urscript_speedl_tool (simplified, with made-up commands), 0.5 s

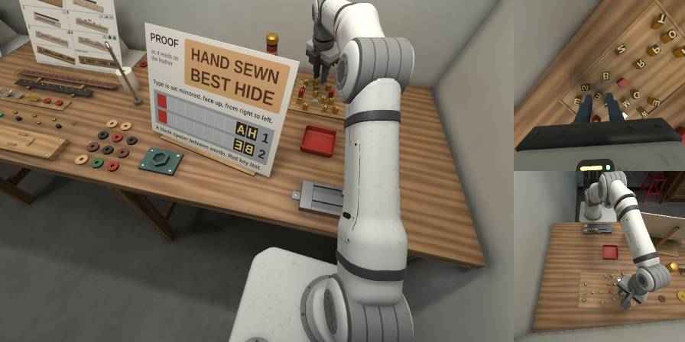R 228 476 732, 16 98 10, 55 -1 -83, 26. Base. Camera 541, 0 83 56, 100 0 0

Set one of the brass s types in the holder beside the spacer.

speedl(in_tool([0.026, -0.045, 0.034, 0.03, 0.03, -0.09]), a=5)
rq_move(194)
set_base([0.000, 0.000, 0.000])
